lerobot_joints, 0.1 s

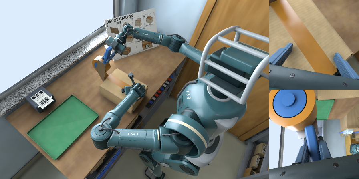R joints 80 16 -67 53 -60 64 107, 618 35 272, 5 86 -50, -98 -6 -20, 22. L joints 80 36 -97 122 -132 60 54, 431 15 120, 43 -40 -81, -68 -73 0, 106. Torso joints 379. Base. Camera 102 557 1038, 28 -49 -82, -80 -60 9
{"right_j1.pos": 80.2, "right_j2.pos": 15.6, "right_j3.pos": -67.2, "right_j4.pos": 53.3, "right_j5.pos": -60.4, "right_j6.pos": 64.5, "right_j7.pos": 106.8, "right_grip.pos": 20, "left_j1.pos": 80.0, "left_j2.pos": 35.9, "left_j3.pos": -96.7, "left_j4.pos": 122.0, "left_j5.pos": -132.3, "left_j6.pos": 59.6, "left_j7.pos": 54.0, "left_grip.pos": 96, "t1.pos": 379.0, "forward.pos": 0.0, "left.pos": 0.0, "turn_left.pos": 0.0}

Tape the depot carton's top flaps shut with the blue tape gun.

{"right_j1.pos": 79.5, "right_j2.pos": 15.5, "right_j3.pos": -67.4, "right_j4.pos": 52.9, "right_j5.pos": -59.8, "right_j6.pos": 65.2, "right_j7.pos": 106.9, "right_grip.pos": 0, "left_j1.pos": 79.8, "left_j2.pos": 35.7, "left_j3.pos": -96.9, "left_j4.pos": 121.9, "left_j5.pos": -132.4, "left_j6.pos": 59.6, "left_j7.pos": 54.0, "left_grip.pos": 96, "t1.pos": 378.9, "forward.pos": 0.0, "left.pos": 0.0, "turn_left.pos": 0.0}
